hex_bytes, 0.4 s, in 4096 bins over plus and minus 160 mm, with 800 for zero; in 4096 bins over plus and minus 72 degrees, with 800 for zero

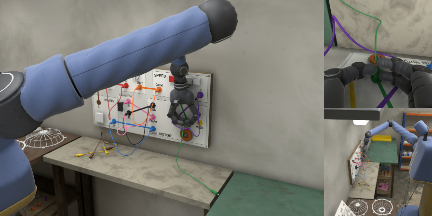R 98 499 1378, 11 98 18, -90 2 43, 1, tips 0 -14 159, 15 7 159, -15 13 161. Base. Camera 1526, 0 29 96, 100 1 0

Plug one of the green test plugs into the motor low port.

7E97C781B800800800FFF8008117F18007DF7F58007E67F0800800800
